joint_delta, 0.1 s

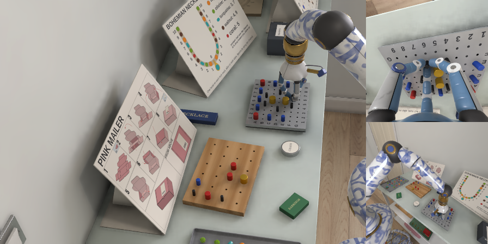R joints 29 44 -45 101 38 51 -123, 285 -421 855, 0 -1 -100, 85 53 -1, 9, tips 0 -13 147, 11 7 147, -10 6 147. Torso joints 498. Camera 641 924 2017, 1 -74 -67, -99 7 -10

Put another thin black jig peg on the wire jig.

R497493496498493507505517t500490500i509505500m490506500
